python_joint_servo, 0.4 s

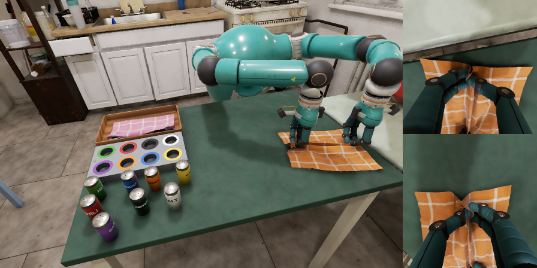R joints 134 43 -80 71 101 -94 -107, 612 -40 18, -1 0 -100, -97 26 1, 0, tips 0 -5 146, 12 5 147, -12 5 148. L joints 132 50 -80 65 -81 95 31, 656 129 15, 0 0 -100, 97 -24 0, 0, tips 0 3 140, 12 -8 145, -12 -8 145. Torso joints 221. Base. Camera 1061 -429 480, -78 13 -61, 21 98 -6
right.servo_j([2.345, 0.746, -1.400, 1.246, 1.760, -1.633, -1.861])
right.gripper.move(0.000)
right.move_thumb(0.000, -0.005, 0.146)
right.move_index(0.012, 0.005, 0.147)
right.move_middle(-0.012, 0.005, 0.148)
left.servo_j([2.297, 0.866, -1.393, 1.137, -1.417, 1.651, 0.541])
left.gripper.move(0.000)
left.move_thumb(0.000, 0.003, 0.140)
left.move_index(0.012, -0.008, 0.145)
left.move_middle(-0.012, -0.008, 0.145)
torso.move(0.221)
base.move(0.000, 0.000, 0.000)

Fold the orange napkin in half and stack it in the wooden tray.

right.servo_j([2.361, 0.739, -1.395, 1.229, 1.762, -1.657, -1.874])
right.move_thumb(0.000, 0.026, 0.125)
right.move_index(0.012, -0.019, 0.133)
right.move_middle(-0.012, -0.022, 0.132)
left.servo_j([2.311, 0.868, -1.385, 1.130, -1.410, 1.667, 0.537])
left.move_thumb(0.000, -0.015, 0.129)
left.move_index(0.012, 0.011, 0.135)
left.move_middle(-0.012, 0.011, 0.135)
